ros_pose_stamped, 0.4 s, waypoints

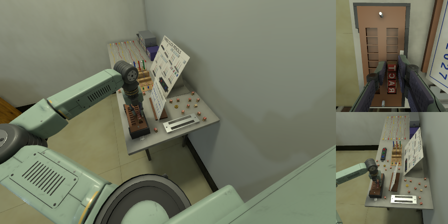R 693 -57 860, 8 -1 -100, -3 -100 0, 24. Base. Camera 228 -32 1346, 61 -27 -75, -41 -91 0
pose: {position: {x: 0.6929, y: -0.0569, z: 0.8605}, orientation: {x: 0.999, y: -0.014, z: 0.039, w: 0.002}}
gripper: {position: 0.0242}
base: {forward: 0.0000, left: 0.0000, turn_left: 0.000}

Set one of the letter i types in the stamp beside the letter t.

pose: {position: {x: 0.6837, y: -0.0628, z: 0.8887}, orientation: {x: 0.999, y: -0.014, z: 0.040, w: 0.002}}
gripper: {position: 0.0302}
